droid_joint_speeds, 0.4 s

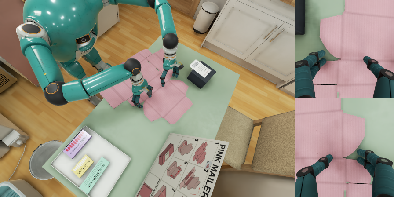R joints 112 55 -65 91 -108 87 -17, 644 -123 26, 35 0 -93, -19 -98 -7, 60, tips 0 -39 145, 12 38 146, -12 39 147. L joints 127 49 -88 73 -87 66 -51, 692 75 27, 32 -15 -94, -24 -97 8, 94, tips 0 56 146, 12 -55 147, -12 -55 147. Torso joints 308. Base. Camera 766 -424 717, -15 41 -90, 84 53 10

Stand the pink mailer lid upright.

[0.00, 0.01, 0.00, 0.04, 0.00, 0.01, 0.03, 0.52, 0.000, 0.000, 0.000, 0.000, 0.000, 0.000, 0.000, 0.000, -0.004, 0.01, 0.03, 0.00, 0.06, -0.01, 0.00, 0.03, 0.24, 0.000, 0.000, 0.000, 0.000, 0.000, 0.000, 0.000, -0.003, 0.000, 0.000, 0.007, -0.001, 0.000]
